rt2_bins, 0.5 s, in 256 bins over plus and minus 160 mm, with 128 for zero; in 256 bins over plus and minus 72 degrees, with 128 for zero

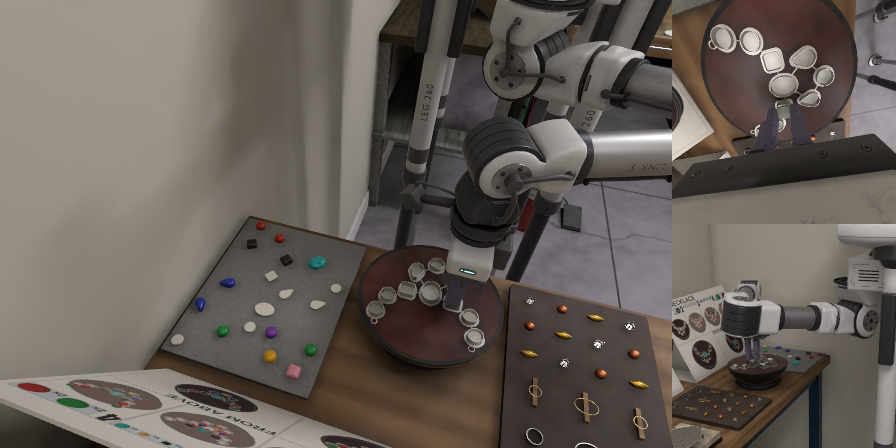R 600 -30 102, 0 -1 -100, -100 1 0, 17. Camera 994 -75 590, -67 -22 -71, -32 95 1

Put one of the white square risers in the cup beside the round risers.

0 127 129 126 129 128 128 222
